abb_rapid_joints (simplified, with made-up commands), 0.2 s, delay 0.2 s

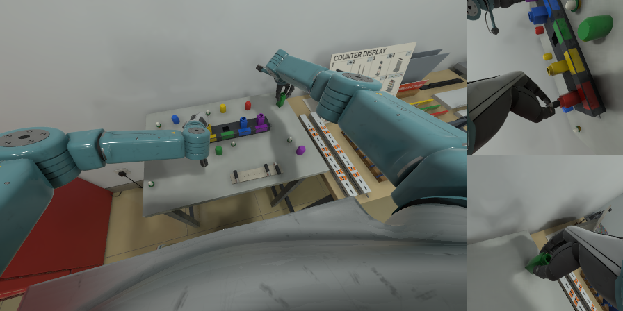R joints 77 21 -80 32 39 -72 89, 664 -387 50, 0 -1 -100, 40 -92 1, 23, tips 16 26 125, 21 66 125, 4 64 126. L joints 78 14 -104 99 5 -86 36, 550 54 103, 58 59 -56, -70 71 2, 2, tips 15 -34 124, 16 -57 125, 7 -45 63. Torso joints 313. Base. Camera 131 -16 551, 48 -12 -87, -25 -97 0
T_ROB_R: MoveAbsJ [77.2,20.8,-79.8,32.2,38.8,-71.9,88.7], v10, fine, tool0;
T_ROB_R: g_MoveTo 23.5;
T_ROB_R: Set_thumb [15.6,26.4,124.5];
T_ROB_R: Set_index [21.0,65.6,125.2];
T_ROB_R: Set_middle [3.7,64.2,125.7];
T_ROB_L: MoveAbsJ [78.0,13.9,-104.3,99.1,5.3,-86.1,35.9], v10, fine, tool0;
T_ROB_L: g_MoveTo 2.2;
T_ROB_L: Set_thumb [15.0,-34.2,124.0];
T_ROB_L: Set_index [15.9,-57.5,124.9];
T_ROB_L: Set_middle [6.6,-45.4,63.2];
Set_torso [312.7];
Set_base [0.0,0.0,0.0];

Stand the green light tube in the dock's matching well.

T_ROB_R: MoveAbsJ [77.2,20.8,-79.8,32.4,38.8,-72.0,88.7], v10, fine, tool0;
T_ROB_R: g_MoveTo 6.4;
T_ROB_R: Set_thumb [16.5,41.3,120.1];
T_ROB_R: Set_index [21.0,58.1,122.6];
T_ROB_R: Set_middle [4.3,58.9,123.3];
T_ROB_L: MoveAbsJ [76.6,13.4,-105.0,97.6,3.9,-85.3,36.7], v30, fine, tool0;
T_ROB_L: g_MoveTo 0.0;
T_ROB_L: Set_thumb [16.0,-41.1,121.9];
T_ROB_L: Set_index [16.4,-51.1,123.0];
T_ROB_L: Set_middle [6.6,-45.4,63.4];
Set_base [0.0,0.1,0.0];
